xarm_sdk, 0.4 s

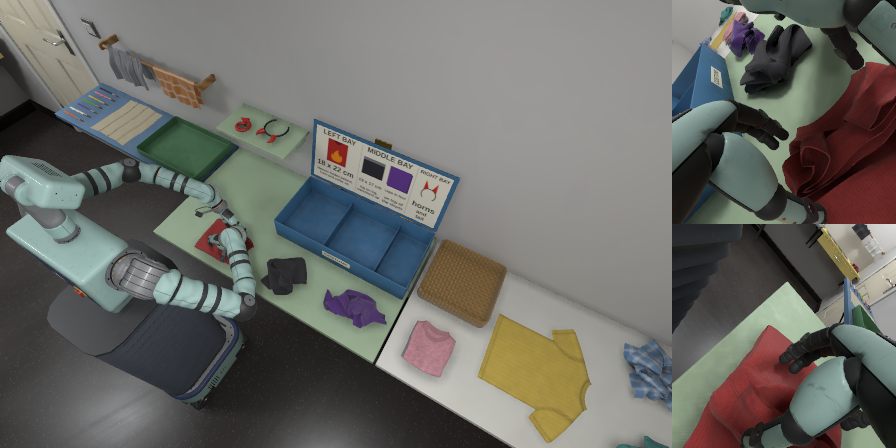R 334 -127 64, 0 9 -100, 0 100 9, 66, tips 12 0 104, 18 78 105, 3 79 105. L 438 -126 64, 0 -3 -100, 1 100 -3, 66, tips 12 0 104, 18 -78 105, 3 -79 105. Base. Camera -81 -924 1385, 48 28 -83, 51 -86 1
right.set_servo_cartesian([333.9, -127.0, 63.6, 174.6, 0.2, 179.9])
right.set_gripper_position(697)
right.move_thumb(12.2, -0.3, 104.1)
right.move_index(18.0, 78.1, 105.1)
right.move_middle(3.1, 78.6, 105.2)
left.set_servo_cartesian([438.1, -126.0, 64.4, -178.0, 0.0, 179.7])
left.set_gripper_position(692)
left.move_thumb(12.1, -0.3, 104.4)
left.move_index(17.7, -78.4, 105.3)
left.move_middle(3.2, -78.5, 105.2)
base.move(0.0, 0.0, 0.0)

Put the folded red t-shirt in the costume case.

right.set_servo_cartesian([337.1, -122.6, 63.0, 188.1, 0.1, 179.7])
right.set_gripper_position(699)
right.move_thumb(12.3, -0.4, 104.1)
right.move_index(18.0, 78.3, 105.1)
right.move_middle(3.2, 78.8, 105.2)
left.set_servo_cartesian([434.5, -122.1, 62.3, -165.8, 0.1, 179.7])
left.move_thumb(12.2, -0.3, 104.5)
left.move_index(17.7, -78.6, 105.3)
left.move_middle(3.3, -78.7, 105.2)
base.move(-0.1, 0.0, 0.0)
